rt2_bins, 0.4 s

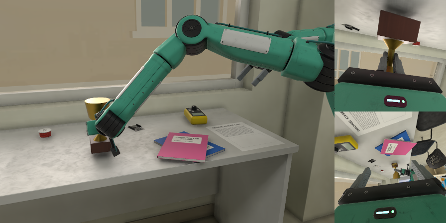R 416 272 1004, 7 67 -74, -100 10 0, 110. L 473 867 848, 92 9 -38, -10 99 0, 15. Camera -514 945 1198, 90 -32 -29, -33 -94 0

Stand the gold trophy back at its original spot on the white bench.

0 128 128 128 128 128 128 0 128 136 122 128 128 133 255
